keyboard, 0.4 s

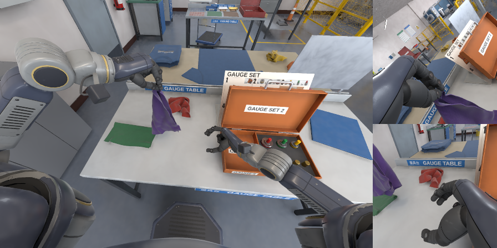R 94 474 276, -73 67 14, 4 -16 99, 57, tips 15 11 124, 24 83 125, 7 82 125, -10 40 66, -22 39 60. L -89 247 343, 34 88 33, -68 47 -56, 0, tips 14 -43 124, 24 -48 125, 5 -50 124, -10 -43 56, -22 -42 51. Base. Head 5 52. Camera 605, 0 79 61, 100 0 0

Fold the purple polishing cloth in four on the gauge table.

R> x1 L> a3 r2 w1 k2 q10 l2
